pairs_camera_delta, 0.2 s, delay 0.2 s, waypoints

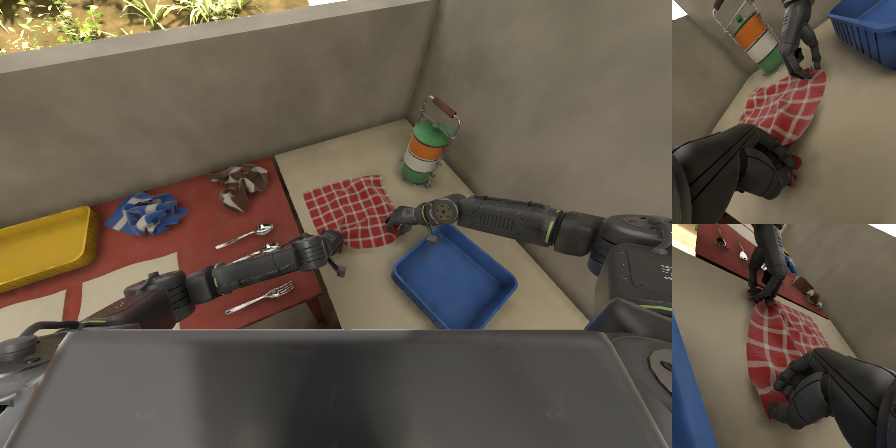R 193 22 726, 0 50 87, -90 -38 22, 13, tips 13 26 104, 20 52 105, 5 52 105, -8 34 55, -18 33 50. L -4 83 692, 0 50 87, -44 78 -45, 0, tips 13 -41 100, 20 -49 104, 5 -47 103, -8 -34 55, -19 -34 49. Base. Head 0 60. Camera 1453, 0 -50 -87

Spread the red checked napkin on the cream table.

R: position x=+6 y=+3 z=-1 grip=+14 thumb thumb_x=+0 thumb_y=-8 thumb_z=+0 index index_x=+0 index_y=+9 index_z=+0 middle middle_x=+0 middle_y=+5 middle_z=+0 ring ring_x=+0 ring_y=+0 ring_z=+0 little little_x=+0 little_y=+0 little_z=+0 | L: position x=-3 y=+5 z=-3 grip=+24 thumb thumb_x=-1 thumb_y=+18 thumb_z=+4 index index_x=-1 index_y=-10 index_z=+1 middle middle_x=+1 middle_y=-11 middle_z=+2 ring ring_x=+0 ring_y=+0 ring_z=-1 little little_x=+1 little_y=+1 little_z=+1 | base forward=+0 left=+0 turn_left=+0.0 | head pan=+0.1 tilt=+0.0
